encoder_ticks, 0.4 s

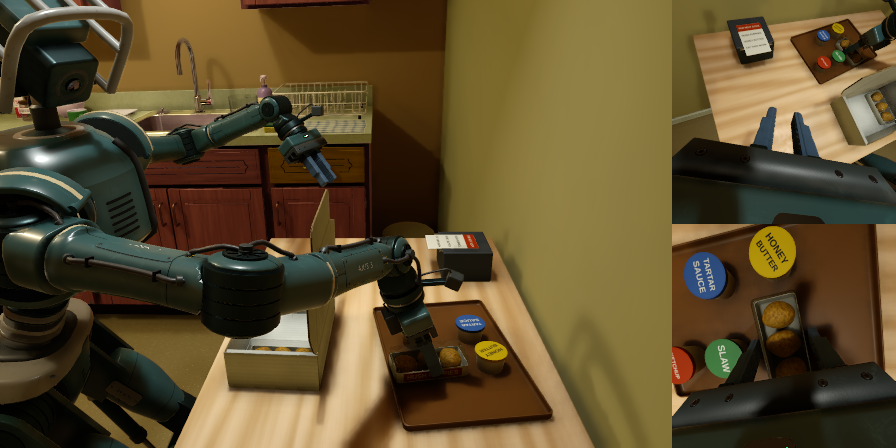R joints 87 33 -103 79 73 -62 55, 608 -189 36, 35 -1 -94, -4 -100 0, 65. L joints 56 67 -40 109 91 -69 -10, 509 262 222, 48 -48 -73, -71 -71 0, 22. Torso joints 331. Base. Camera 348 -878 588, 14 91 -39, 98 -17 -4
3038,2422,875,2943,2883,1337,2672,65,2687,2809,1598,3292,3080,1263,1939,22,331,0,0,2048

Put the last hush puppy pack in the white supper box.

3030,2420,874,2939,2877,1344,2673,59,2686,2809,1598,3292,3079,1264,1939,22,332,0,0,2048
